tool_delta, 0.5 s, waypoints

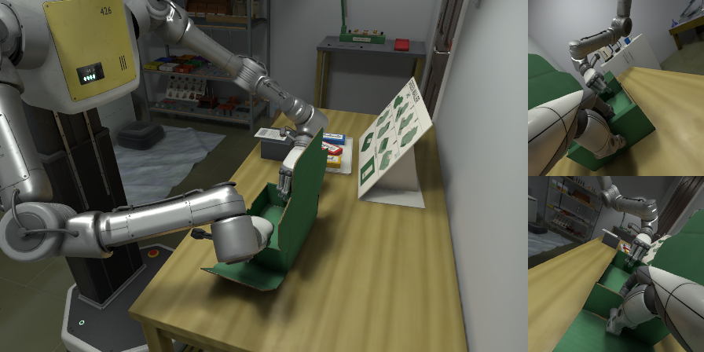R -35 614 631, -6 97 25, 43 -20 88, 0, tips 18 42 123, 20 56 123, 7 49 67, -10 47 58. L 64 599 832, -8 97 -21, 41 23 88, 4, tips 16 -38 134, 24 -58 133, 7 -58 133, -12 -47 59. Base. Camera 1403, 0 54 84, 100 0 0

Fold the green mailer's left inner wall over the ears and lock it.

R501495513499504501500t504527486i505478485m500499501r500499502 L505506519500519494496t505461481i498511495m499511494r501501502
